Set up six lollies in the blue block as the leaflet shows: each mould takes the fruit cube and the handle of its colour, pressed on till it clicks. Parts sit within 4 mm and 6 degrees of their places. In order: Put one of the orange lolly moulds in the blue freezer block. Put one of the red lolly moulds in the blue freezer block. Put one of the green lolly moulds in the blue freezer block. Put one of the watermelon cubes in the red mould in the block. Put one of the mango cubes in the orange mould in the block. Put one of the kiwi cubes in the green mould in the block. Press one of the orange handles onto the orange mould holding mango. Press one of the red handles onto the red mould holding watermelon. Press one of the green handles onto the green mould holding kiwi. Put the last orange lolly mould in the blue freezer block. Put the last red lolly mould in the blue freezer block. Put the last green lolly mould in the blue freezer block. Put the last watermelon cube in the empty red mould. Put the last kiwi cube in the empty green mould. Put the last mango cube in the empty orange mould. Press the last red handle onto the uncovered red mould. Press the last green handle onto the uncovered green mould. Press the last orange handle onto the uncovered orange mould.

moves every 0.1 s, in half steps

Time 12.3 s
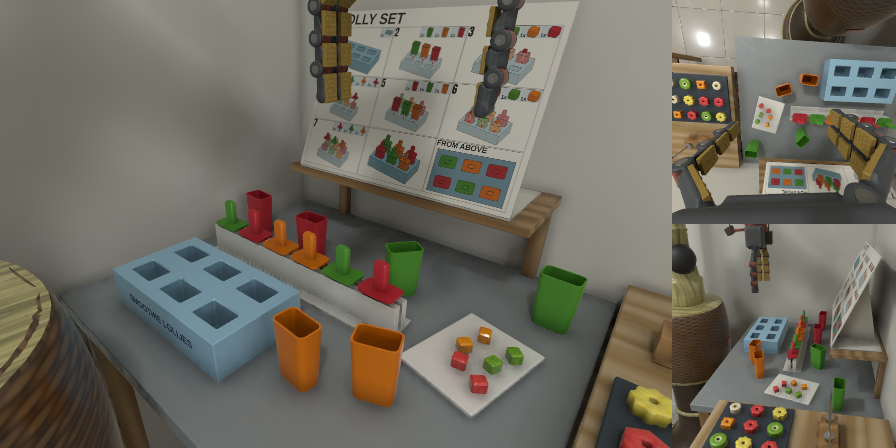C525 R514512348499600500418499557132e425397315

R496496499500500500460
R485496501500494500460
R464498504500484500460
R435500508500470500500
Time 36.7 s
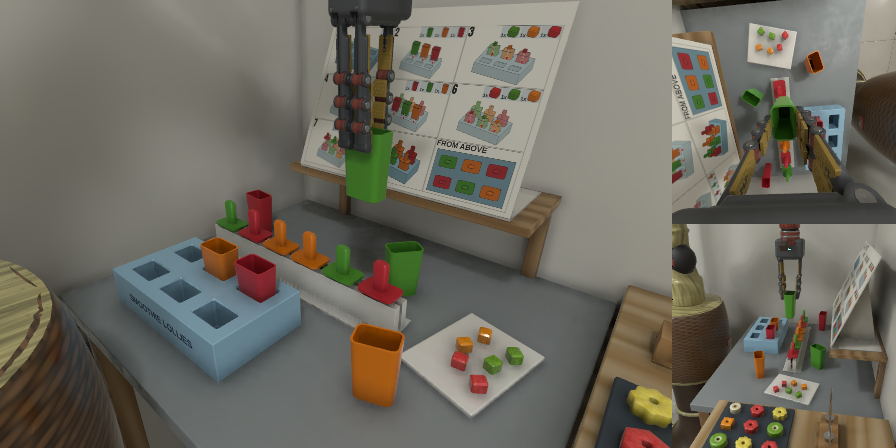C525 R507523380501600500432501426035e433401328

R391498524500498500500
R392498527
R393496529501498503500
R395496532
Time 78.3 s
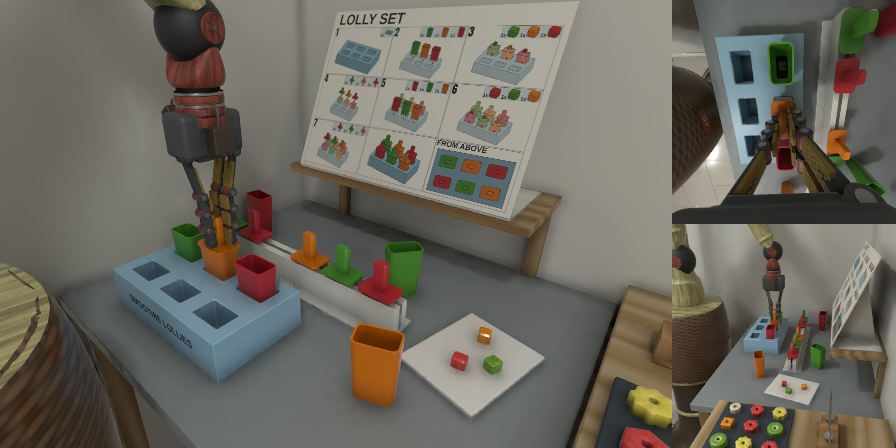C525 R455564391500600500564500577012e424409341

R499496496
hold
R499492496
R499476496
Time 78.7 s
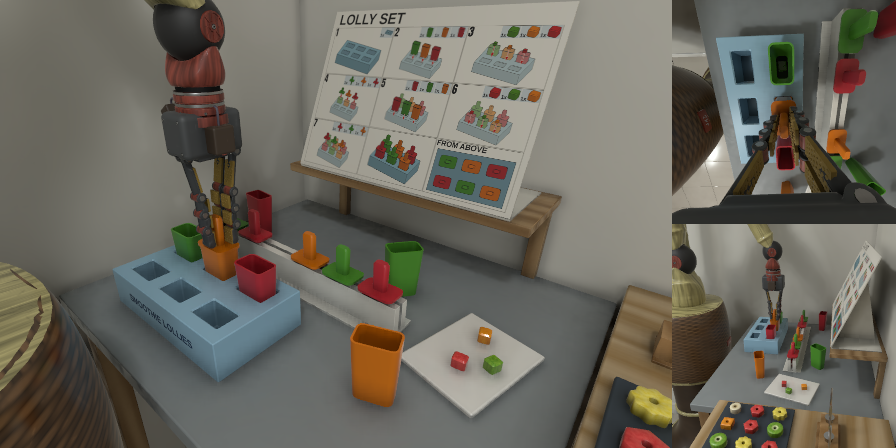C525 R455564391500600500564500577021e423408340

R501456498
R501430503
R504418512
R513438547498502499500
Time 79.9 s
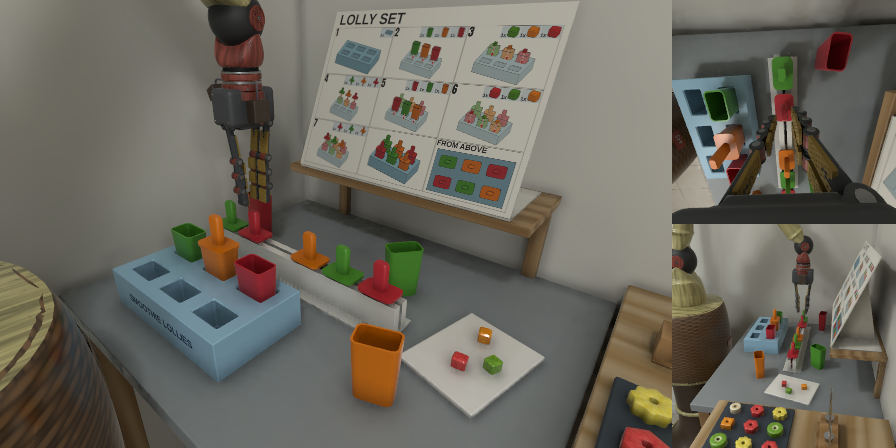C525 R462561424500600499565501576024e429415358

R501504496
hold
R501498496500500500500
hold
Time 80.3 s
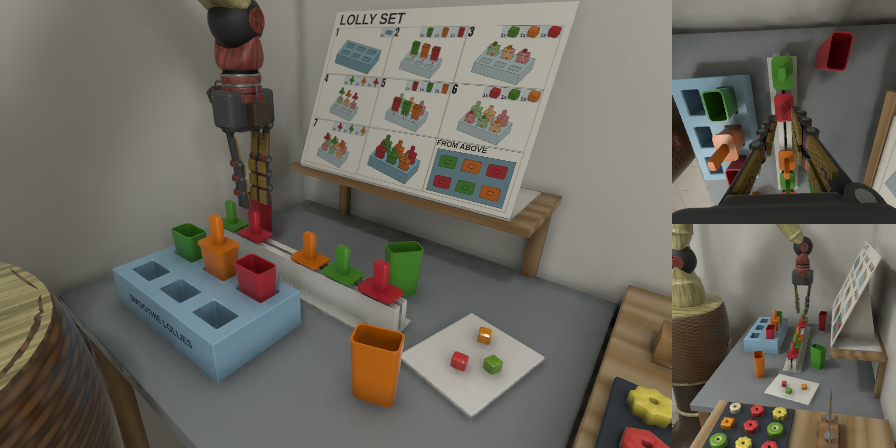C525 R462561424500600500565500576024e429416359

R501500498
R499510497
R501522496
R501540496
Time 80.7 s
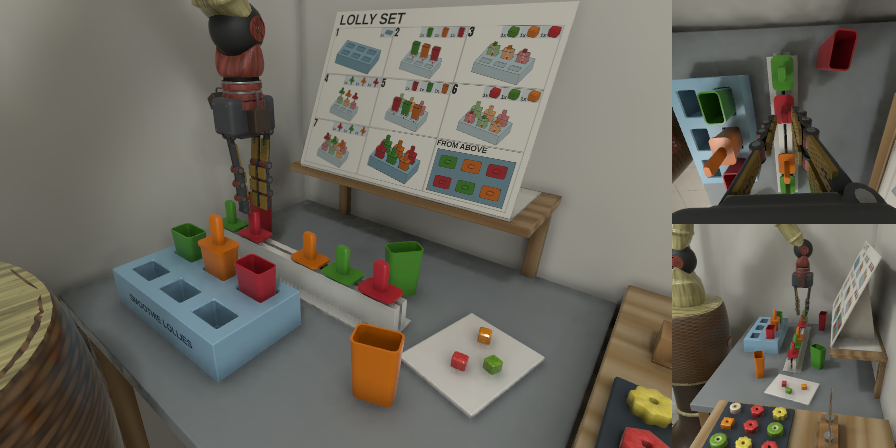C525 R462565424500600500565500576024e430417360

R501550498
R501546498
R501536498
R501522498
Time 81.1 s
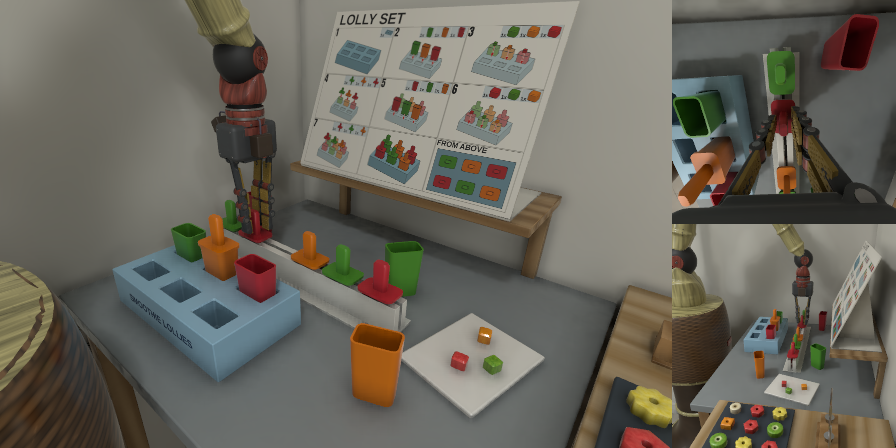C525 R462575424500600500565500576024e432422365

R499512496
hold
hold
R501498498
R501498498500500500490
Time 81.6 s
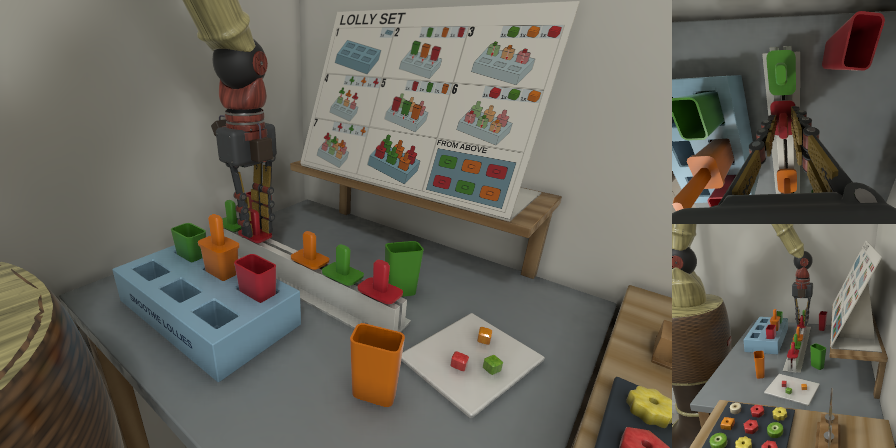C525 R462576424500600500565500576024e433423366

R501498498500500500490
R501498498500500500490
hold
R501498498500500500487
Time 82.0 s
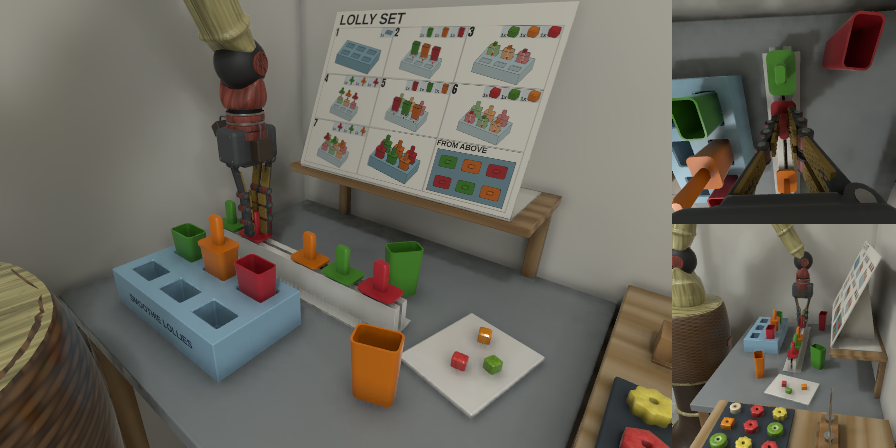C525 R462576424500600500565500576014e433423366

hold
hold
hold
hold
hold
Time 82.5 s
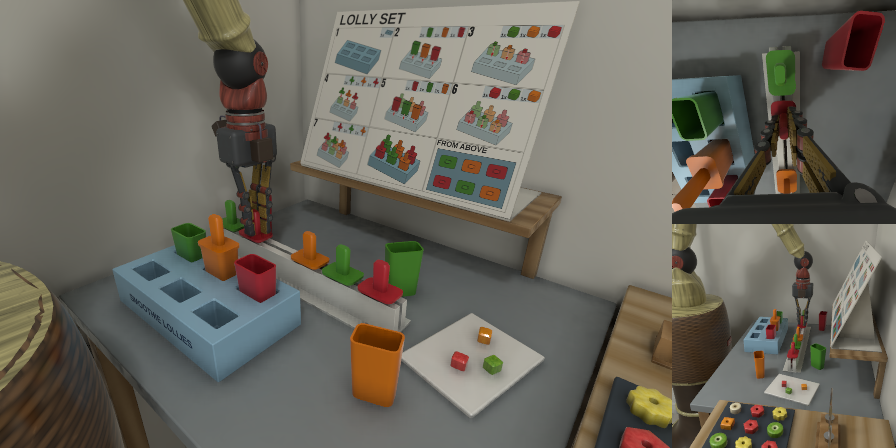C525 R462576424500600500565500576012e433423366

hold
hold
hold
hold
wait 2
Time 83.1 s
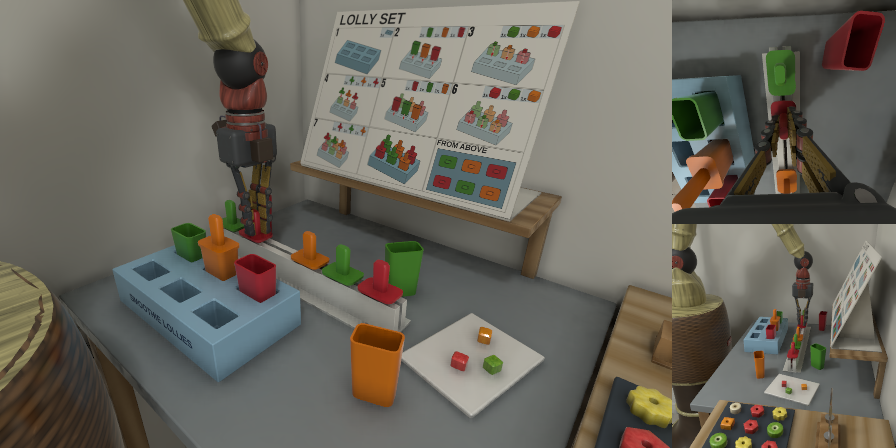C525 R462576424500600500565500576012e433423366

R499480496
R499460496
R501436498
R501422492
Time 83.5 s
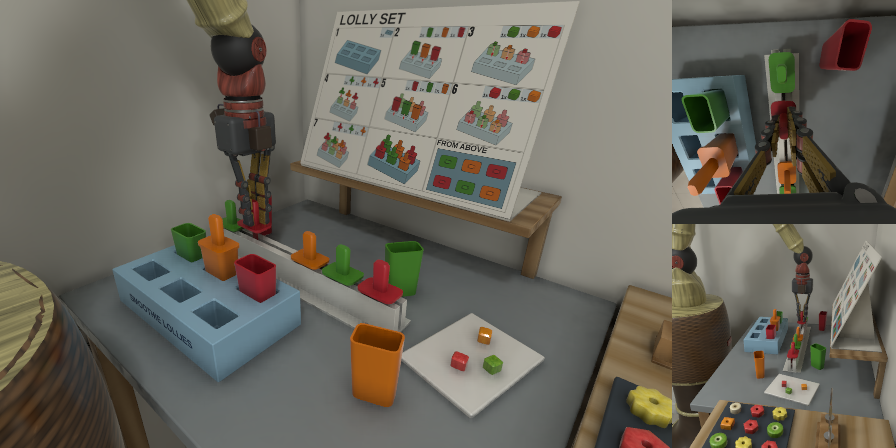C525 R462569424500600500565500576012e431419362

R506418472
R511426447
R514440426
R516452414
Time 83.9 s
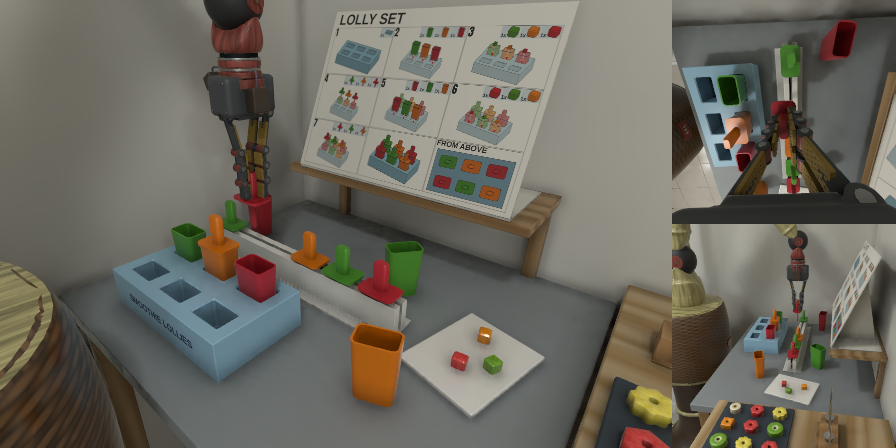C525 R464554415500600501565500576012e427410349

R517462408
R517466406
R518472404
R518476404
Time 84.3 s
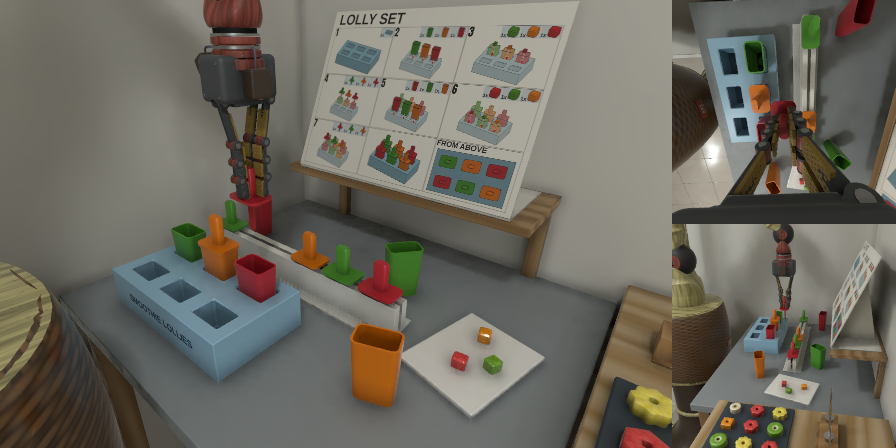C525 R468547395500600501565499576012e423404334

R517488406
R516500414
R511514440
R507520470
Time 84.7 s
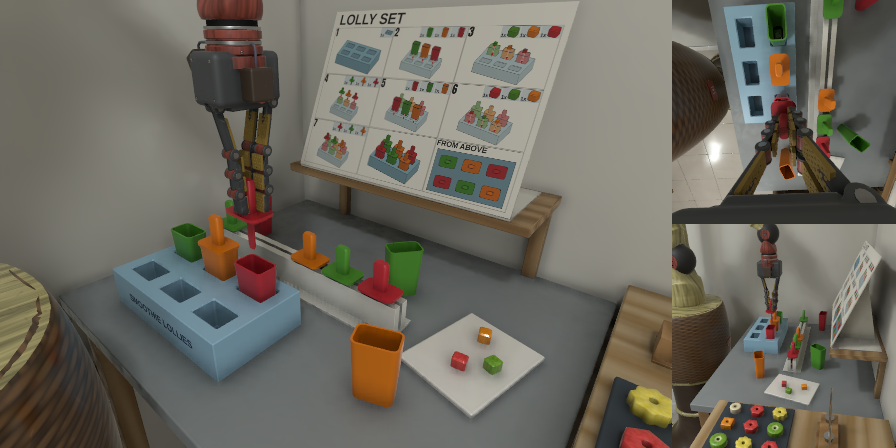C525 R471546379500600501566500576012e420402325

R503516491
hold
hold
hold
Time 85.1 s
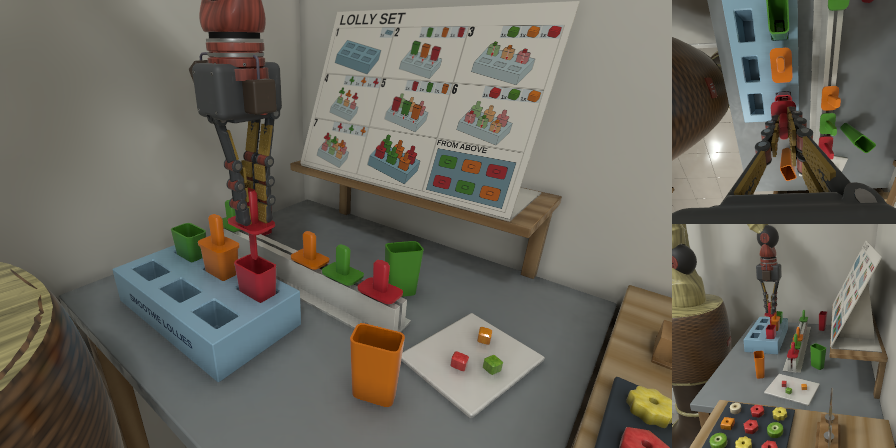C525 R471549378500600500565500576012e422402326

hold
hold
R501508498
R501520498
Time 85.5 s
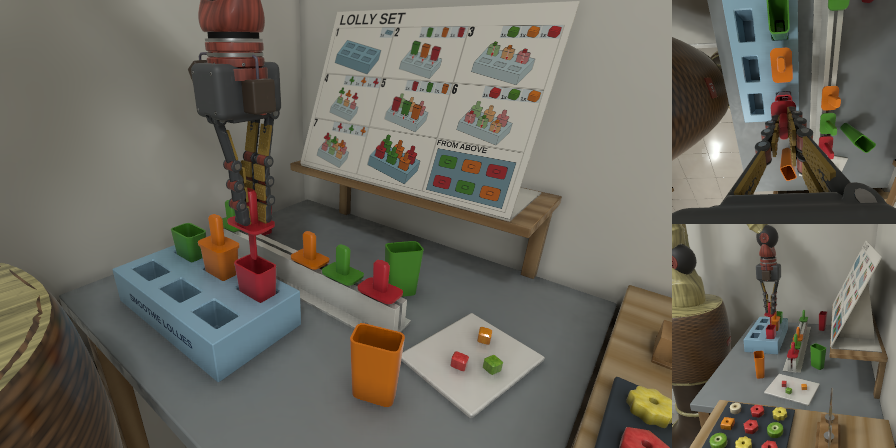C525 R471549378500600500565500576012e422402327

R501538498
R501548498
R499548497
R499538497
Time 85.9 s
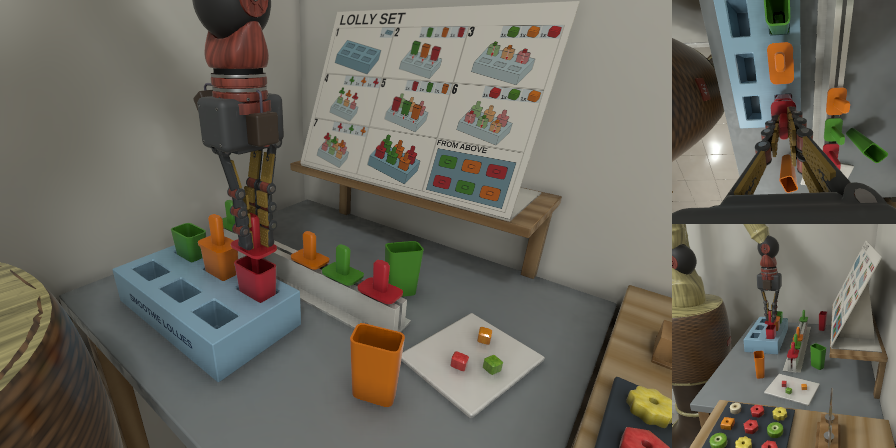C525 R471559378500600499565501576012e427406332

R499528496
R499518497
R499512497
R501510498
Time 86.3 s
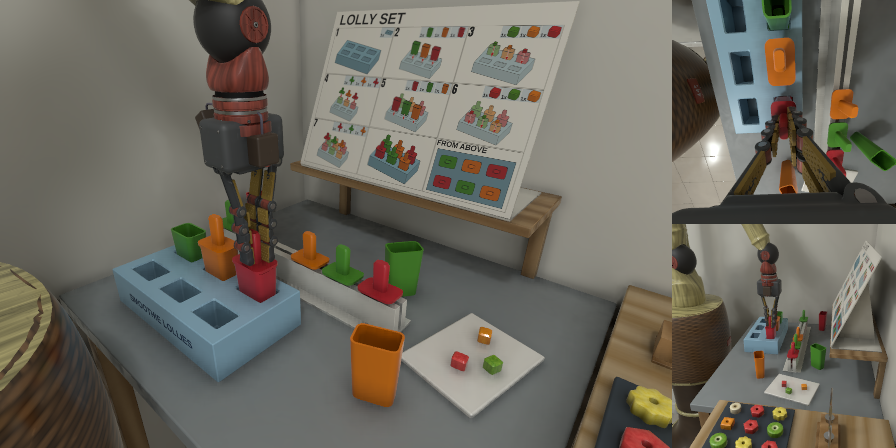C525 R471564378500600500565500576012e430408335

R501508498
R499510497
R499512497
hold
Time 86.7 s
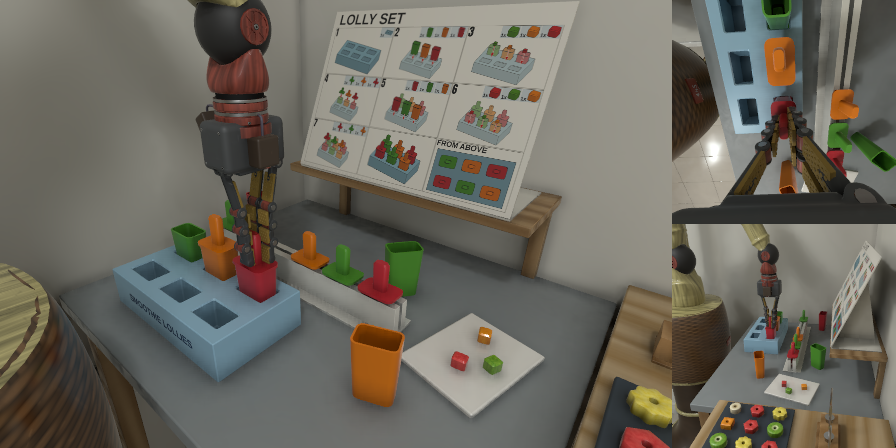C525 R471564378500600500565500576012e430409335

hold
R499504497500498500512
R499498497
R499496496
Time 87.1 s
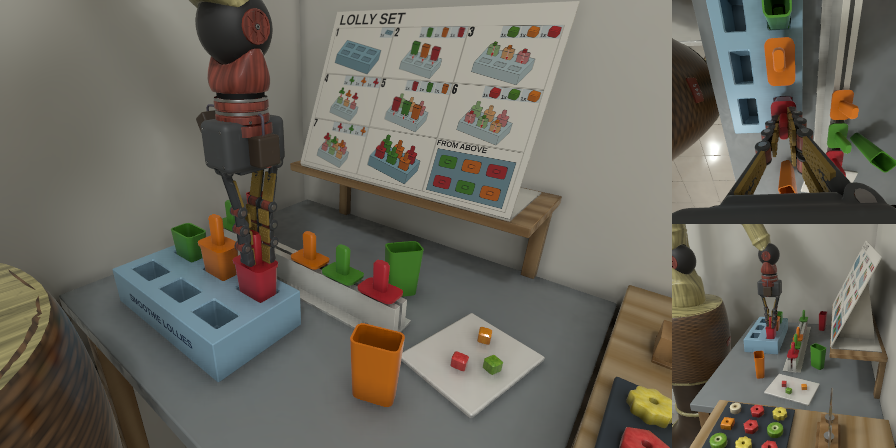C525 R471564378500600499565501576012e430409335

R499494496
R498478495
R499458497
R504430499
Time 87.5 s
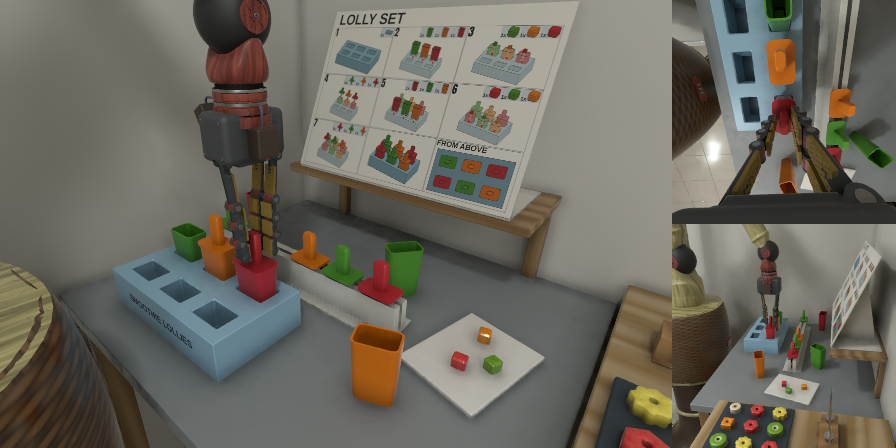C525 R471560378500600500565500576024e428406333

R514418503
R548438515500502500500
R581472530
R601506537
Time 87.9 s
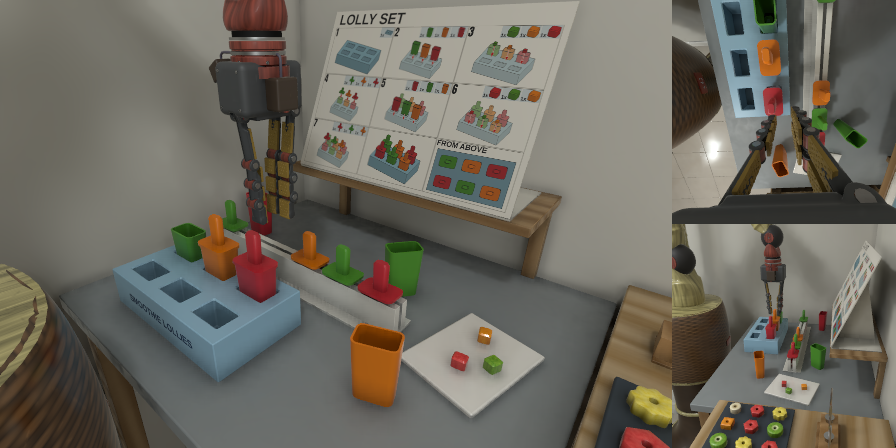C525 R480548381500600500565500576024e428404331

R601524537
R589538530
R575544523
R546542513
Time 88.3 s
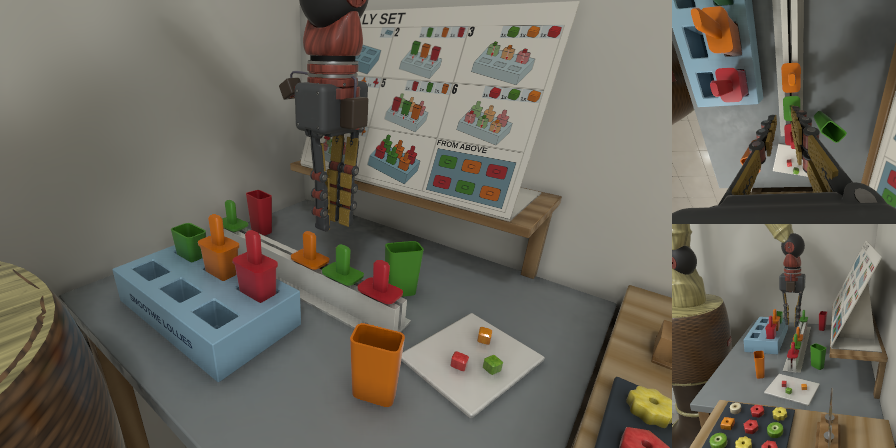C525 R500556388499600499565501576024e443412341

R521534506
R504518501
hold
hold
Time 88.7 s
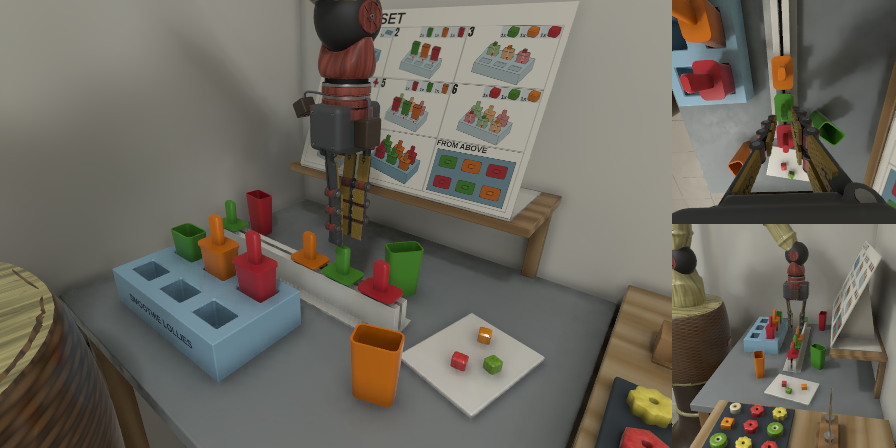C525 R503561389500600500565501576024e447415343

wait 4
R498498499
hold
hold
hold
R499508497
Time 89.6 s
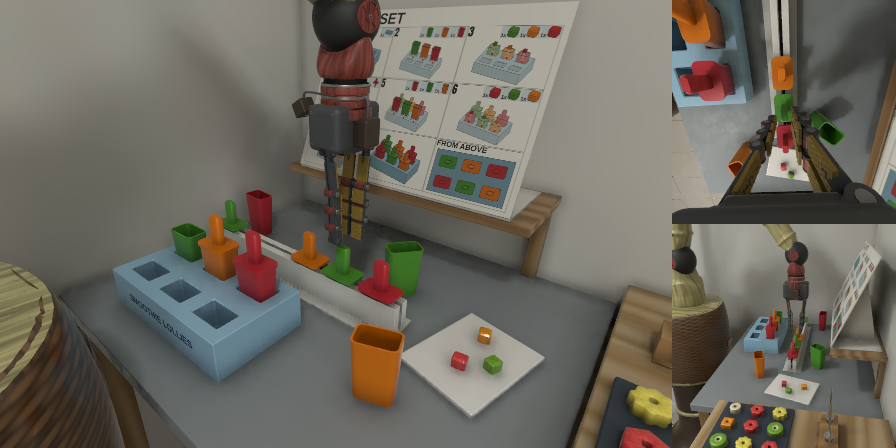C525 R503562389500600500565500576024e447415344

R499524497
R501542498
R500550500
R498546499
